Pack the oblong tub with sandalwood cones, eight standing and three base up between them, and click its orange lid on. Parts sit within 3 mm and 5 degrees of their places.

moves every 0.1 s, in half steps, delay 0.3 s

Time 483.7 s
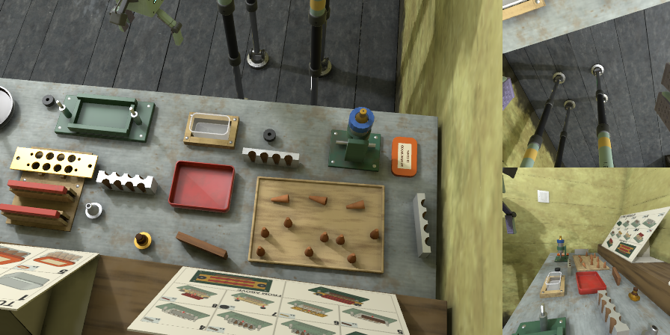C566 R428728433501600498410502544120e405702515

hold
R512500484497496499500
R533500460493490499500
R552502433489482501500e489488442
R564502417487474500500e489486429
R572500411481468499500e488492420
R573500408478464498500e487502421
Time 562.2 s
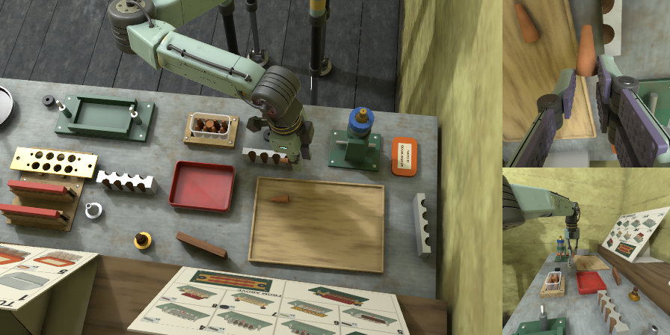C566 R503759371518598490527505596019e420714430

R441526566500490484500e446570593
R447548554501492486500e459572584
R464558531
R476556515503498496500
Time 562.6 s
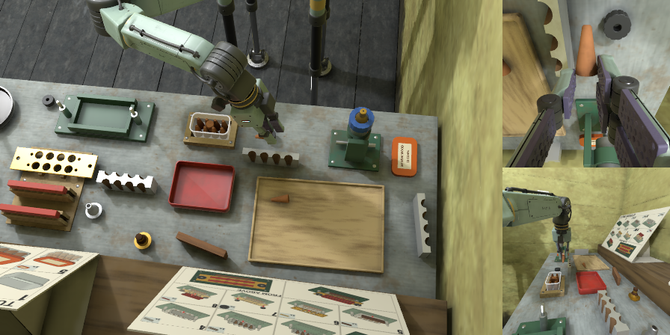C566 R488759387533594492519502598019e403725450

R482536505502498499500
R481514503501500502500
R483494502502500512500
R486484503503500523500
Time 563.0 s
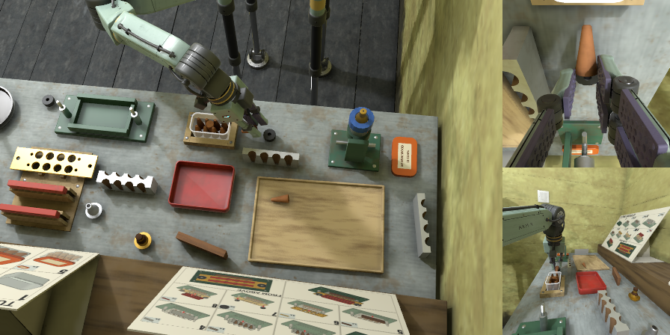C566 R480770395540592493516500599019e397738463

R486482503505500529500
R483486502506500528500e513438474
R483488502506500528500e516438475
R483490502505500529500e517442477
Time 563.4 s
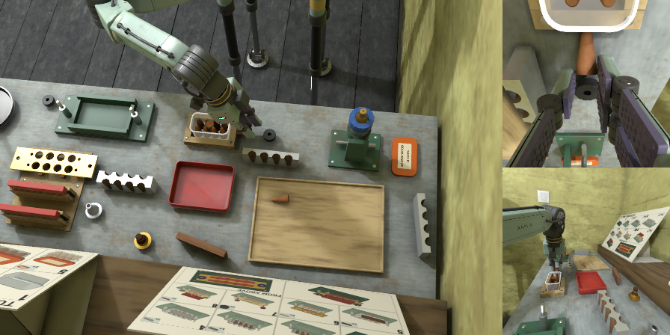C566 R477770395532594495516500599019e397735463

R483494502505500529500e519448476
R485494501505500527500e516454480
R492488502502500517500e512466489
R498478501
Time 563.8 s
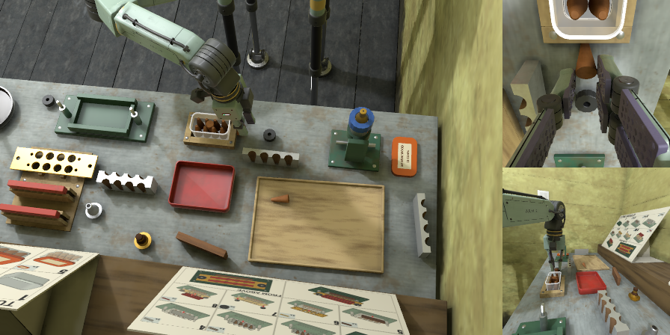C566 R473767396512599498516500599019e400722458

R500464500
R500452500
R500458500
R500470500
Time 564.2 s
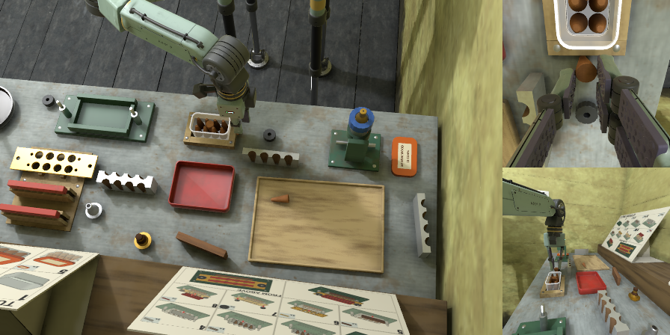C566 R471765396500600500516500599019e403715455

R500484500
hold
hold
hold
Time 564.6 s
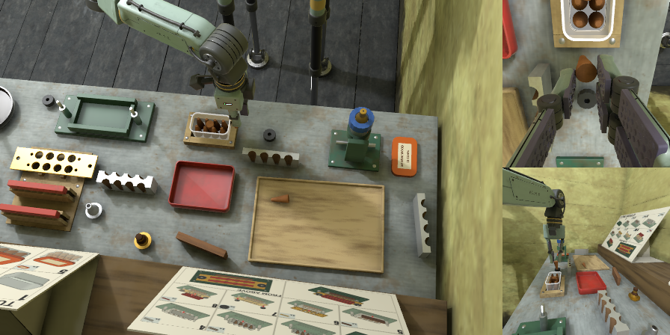C566 R471756396500600500516501599019e404712455

R480500504505500497500e495502512
R456500508511500496500e489508522
R446508509513500495500e486518524
R455520509514500497500e487518518
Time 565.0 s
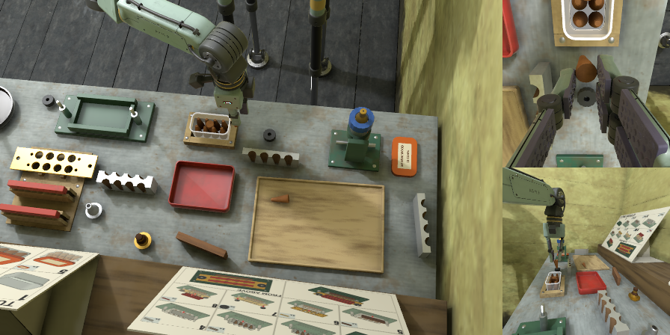C566 R471756396500600500515500599019e404712455

R469536506
R486546503504500500500
R496544500
R500532500
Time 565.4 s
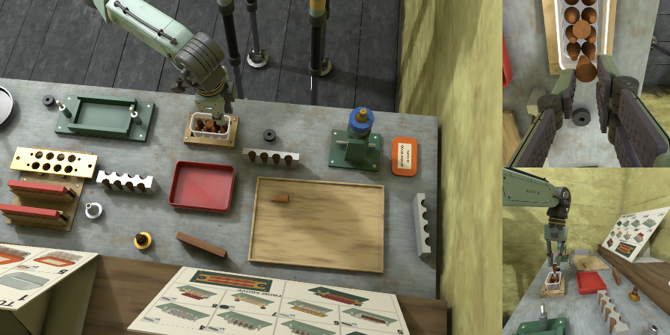C566 R461758398503600509515490598019e401715459

R500518500
hold
R500500500
hold
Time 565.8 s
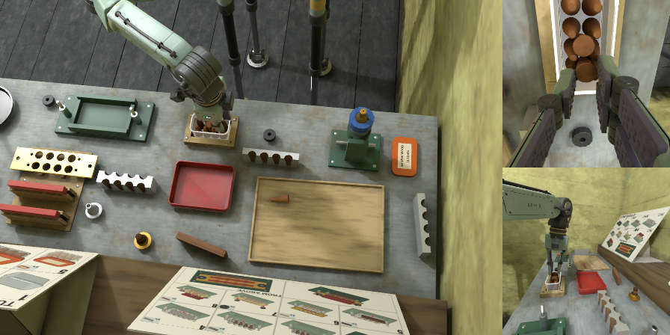C566 R460766398503599510515489598019e400719459

R500500500500500500504
hold
R500498500
R500486500
R503472496
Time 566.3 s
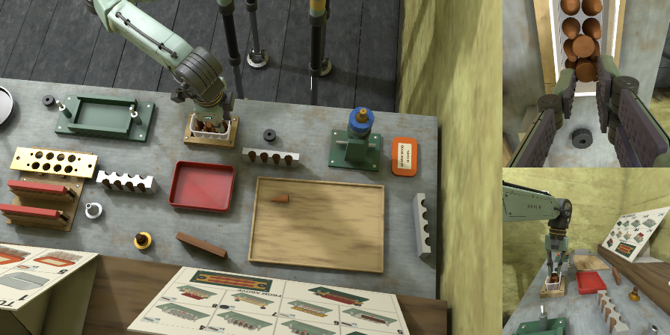C566 R460767398503599510515490598019e400720459

R518460479497498499500e515472478
R539458458496496500500
R557472437492496502500
R570492423489494501500
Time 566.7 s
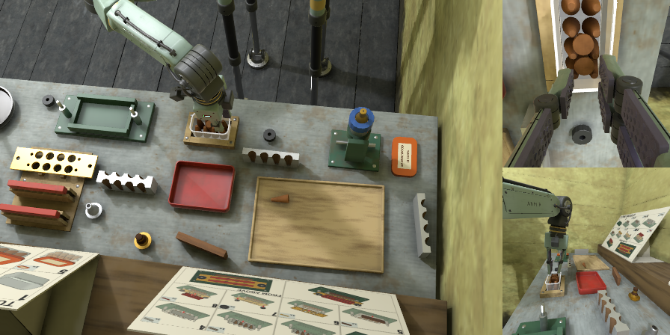C566 R460764398503599510515490598023e400719459

R575504416487492500500e549490419
R575504416487492500500e552488424
R575502416485492501500e554492427
R573504417485492501500e556496431
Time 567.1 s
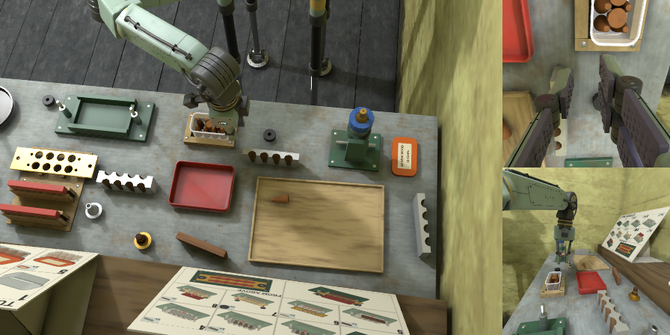C566 R471758386502600505512494599023e407714446

R571510418487492500500e559500434
R567512423488494500500e558506439
R556518435491496500500e550510450
R544520451491496500500e537510464
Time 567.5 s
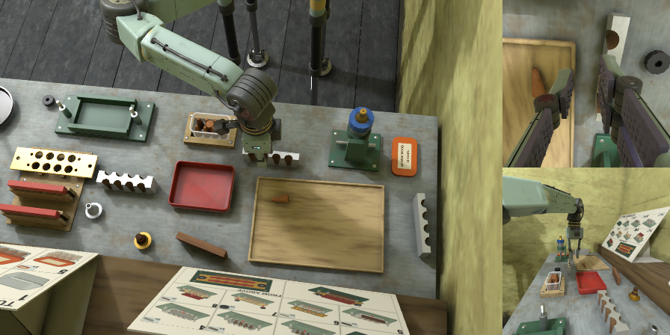C566 R486759369501600497506503600023e419712431

R524516473e518506483
hold
hold
hold
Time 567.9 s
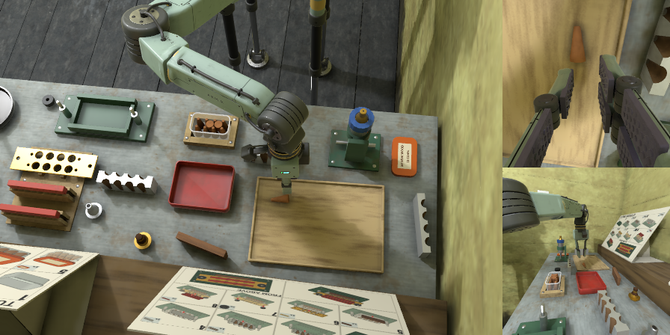C566 R499762356501600491502509600023e430714420

R501518497500500500503
R500538496
R499548494
R499546494
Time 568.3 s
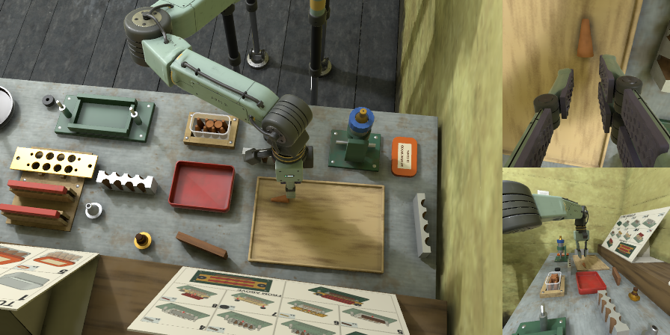C566 R499763355501599490502510599023e431714420

R500536496
R501530497e499508498
R499518498
hold
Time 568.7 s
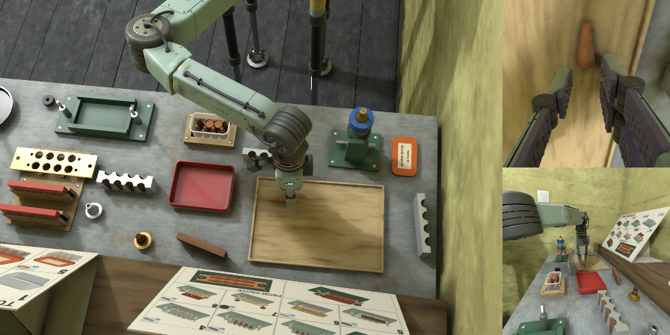C566 R499771354501599490502510599026e430719418

hold
hold
R500500500500500500491
hold
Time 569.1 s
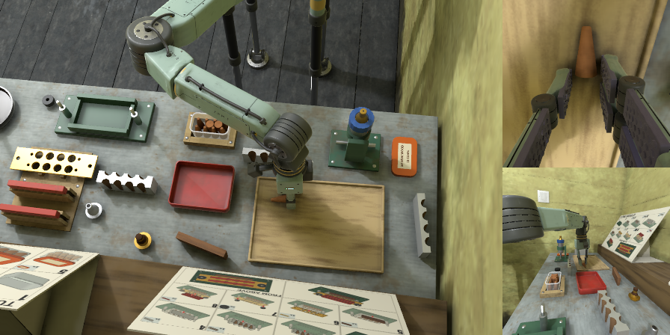C566 R499775353501599490502510599026e430720418

hold
hold
R500482500
R501454502501502497500
R494432515501502493500
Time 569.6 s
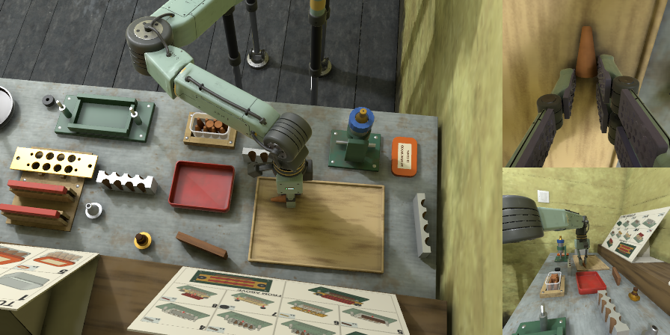C566 R499775353501599490502510599019e430720418

R483430539501504486500e462480539
R471444564503506480500e440490558
R466470580504506478500e426512570
R463490591505506477500e419532581
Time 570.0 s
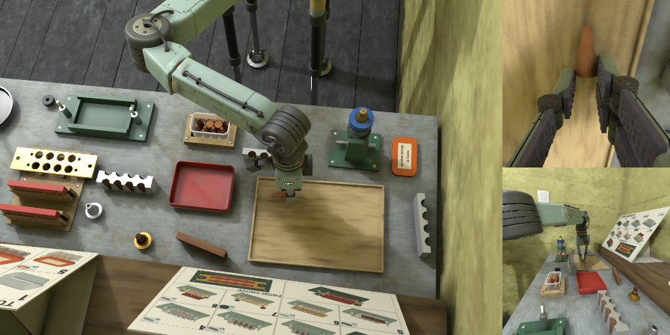C566 R499767354503599490503510599018e429717419

R462498593505506475500e423542585
R461500596506506474500e427550592
R463502595506506474500e434554597
R464516588505506477500e445558596
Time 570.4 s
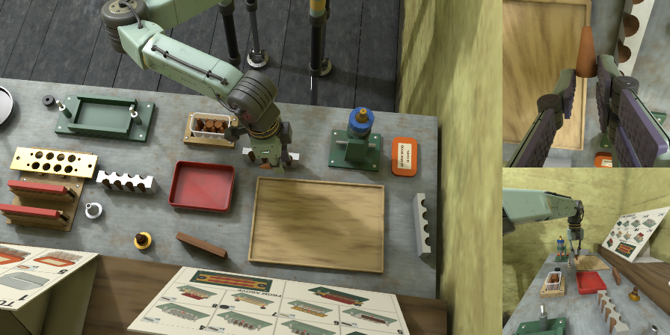C566 R492759370518598491509508599018e415718433

R465540569506504481500
R471554548504502486500
R479560525
R485544510
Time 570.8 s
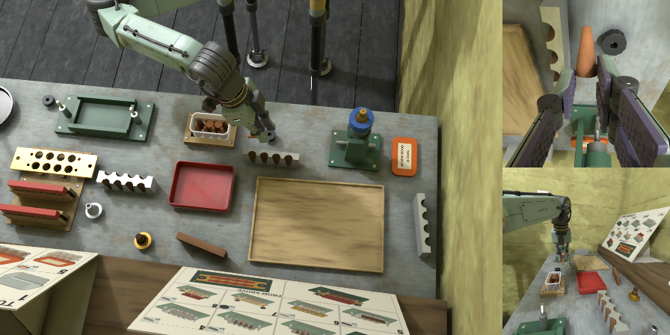C566 R484760389534594492514503599018e401729453

R484526504503500501500
R481504503503500505500e498486505
R483488502504500516500
R485480501505500527500
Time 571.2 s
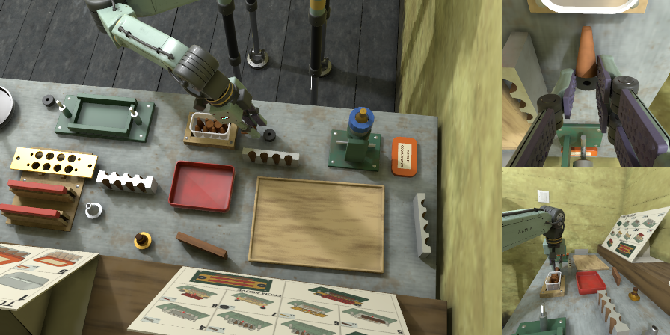C566 R479771395540591493515501599018e397741463

R485482501505500529500
R483488502505502529500
R483490502505500529500
R483492502505500529500e517444477
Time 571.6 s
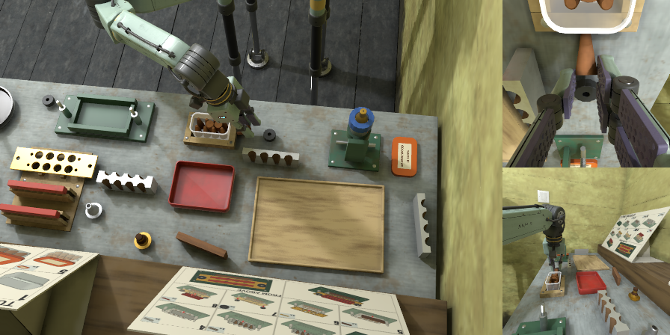C566 R476769396530595496515500599019e397734462

R486494503504500528500e520446478
R488492502503500523500e517456482
R494484501e512472489
R498472501e506480499
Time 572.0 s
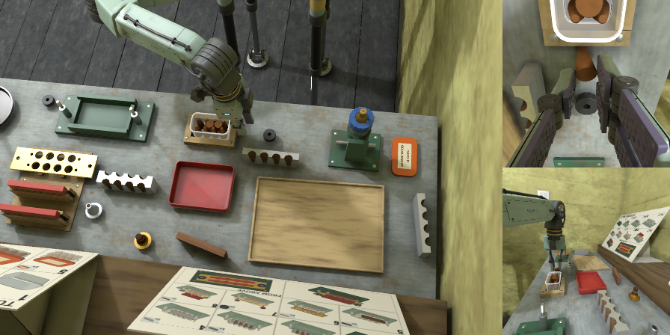C566 R472767396510599498515500599019e400723457

R501456502
R500454500
R500462500
R500478500
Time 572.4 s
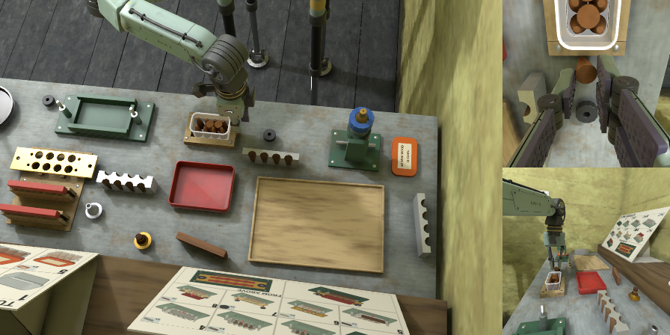C566 R471764396500600500515500599018e403716455

hold
hold
hold
R475500504504500500500
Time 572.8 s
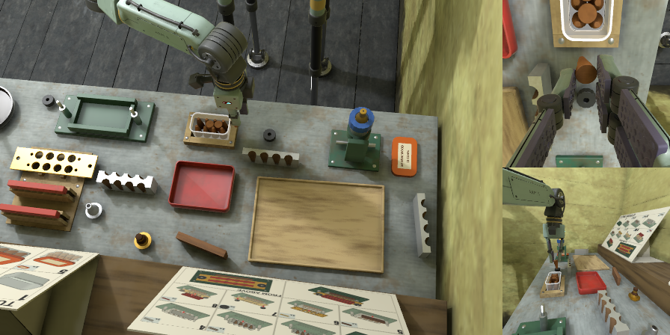C566 R471756397500600500515500599018e404713455

R450498509508500498500e487508530
R435498510510500497500e484500543
R435500510512500498500e491480546
R435504510512500498500e492484541
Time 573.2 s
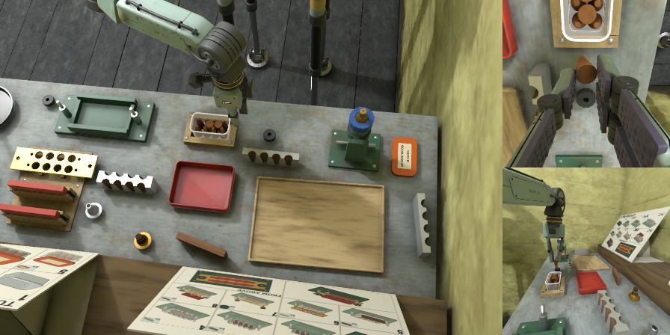C566 R469756397500600501515499599018e403713455

R439510510511500499500e490500533
R456528508508500498500
R475546504
R490550503
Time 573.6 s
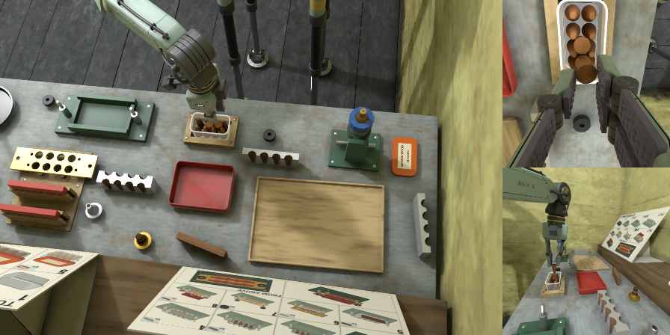C566 R456756399502600509515491598018e401711464

R498540501
R500522500
hold
hold
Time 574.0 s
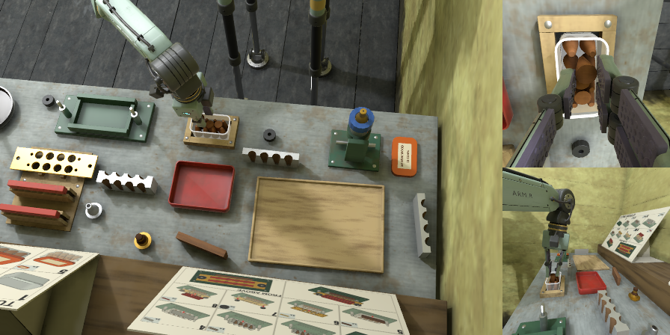C566 R450764400503599512515487598018e399717467

hold
R500500500500500500504
hold
hold
hold
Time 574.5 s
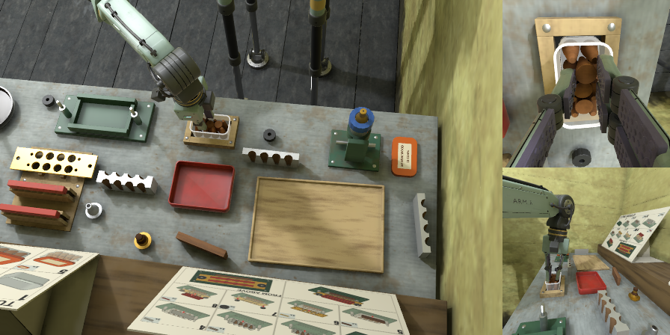C566 R450766400503599512515487598018e398718467

R500484500e503488501
R500456500e507472501
R500436500e510464501
R500436500
